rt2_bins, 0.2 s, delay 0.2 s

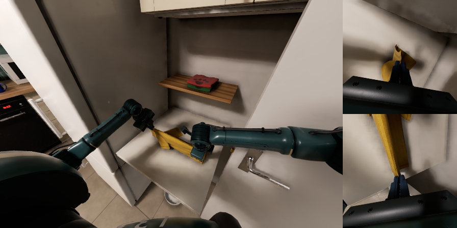R 474 27 987, 43 -7 -90, 88 -16 44, 3. L 529 327 985, 44 -9 -90, 88 -16 45, 4. Base. Head 22 36. Camera 110 33 1443, 75 30 -59, 38 -93 0

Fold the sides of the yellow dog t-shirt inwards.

0 119 130 121 126 124 128 255 119 130 122 128 125 128 240 128 128 128 128 128
